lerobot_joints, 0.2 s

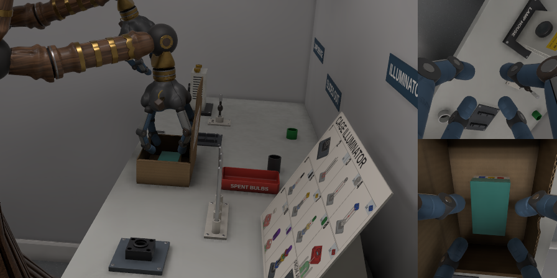R joints 12 -18 -10 119 -4 -95 -108, 425 -239 73, 10 -2 -99, -25 97 -5, 79, tips 0 -51 176, 52 9 176, 8 47 176, -45 -8 176. L joints -73 -23 56 126 10 -90 -105, 544 230 190, 40 -1 -92, 59 77 25, 51, tips 0 36 179, 36 0 179, 0 -35 179, -35 0 179. Torso joints 628. Base. Camera -119 -1523 565, 43 84 -32, 90 -44 5
{"right_j1.pos": 12.3, "right_j2.pos": -18.3, "right_j3.pos": -10.2, "right_j4.pos": 118.9, "right_j5.pos": -4.3, "right_j6.pos": -94.9, "right_j7.pos": -108.0, "right_grip.pos": 40, "right_thumb_x.pos": 0.0, "right_thumb_y.pos": -51.4, "right_thumb_z.pos": 176.4, "right_index_x.pos": 52.1, "right_index_y.pos": 9.1, "right_index_z.pos": 176.1, "right_middle_x.pos": 7.7, "right_middle_y.pos": 47.0, "right_middle_z.pos": 175.9, "right_ring_x.pos": -45.2, "right_ring_y.pos": -8.0, "right_ring_z.pos": 175.7, "left_j1.pos": -73.0, "left_j2.pos": -23.4, "left_j3.pos": 55.9, "left_j4.pos": 126.2, "left_j5.pos": 10.5, "left_j6.pos": -89.8, "left_j7.pos": -104.6, "left_grip.pos": 26, "left_thumb_x.pos": 0.0, "left_thumb_y.pos": 35.7, "left_thumb_z.pos": 178.7, "left_index_x.pos": 35.6, "left_index_y.pos": 0.0, "left_index_z.pos": 179.1, "left_middle_x.pos": 0.0, "left_middle_y.pos": -35.0, "left_middle_z.pos": 179.1, "left_ring_x.pos": -35.3, "left_ring_y.pos": 0.0, "left_ring_z.pos": 179.0, "t1.pos": 627.9, "forward.pos": 0.0, "left.pos": 0.0, "turn_left.pos": 0.0}

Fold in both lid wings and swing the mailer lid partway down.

{"right_j1.pos": 11.0, "right_j2.pos": -22.3, "right_j3.pos": -11.5, "right_j4.pos": 126.4, "right_j5.pos": -8.1, "right_j6.pos": -93.7, "right_j7.pos": -106.8, "right_grip.pos": 41, "right_thumb_x.pos": 0.0, "right_thumb_y.pos": -50.8, "right_thumb_z.pos": 178.4, "right_index_x.pos": 50.9, "right_index_y.pos": 0.0, "right_index_z.pos": 179.1, "right_middle_x.pos": -0.3, "right_middle_y.pos": 47.0, "right_middle_z.pos": 178.9, "right_ring_x.pos": -45.7, "right_ring_y.pos": 0.0, "right_ring_z.pos": 178.7, "left_j1.pos": -73.0, "left_j2.pos": -23.5, "left_j3.pos": 55.9, "left_j4.pos": 126.3, "left_j5.pos": 10.5, "left_j6.pos": -89.8, "left_j7.pos": -104.6, "left_grip.pos": 26, "left_thumb_x.pos": 0.0, "left_thumb_y.pos": 35.7, "left_thumb_z.pos": 179.1, "left_index_x.pos": 36.0, "left_index_y.pos": 0.0, "left_index_z.pos": 179.3, "left_middle_x.pos": 0.0, "left_middle_y.pos": -35.4, "left_middle_z.pos": 179.2, "left_ring_x.pos": -35.5, "left_ring_y.pos": 0.0, "left_ring_z.pos": 179.3, "t1.pos": 627.7, "forward.pos": 0.0, "left.pos": 0.0, "turn_left.pos": 0.0}
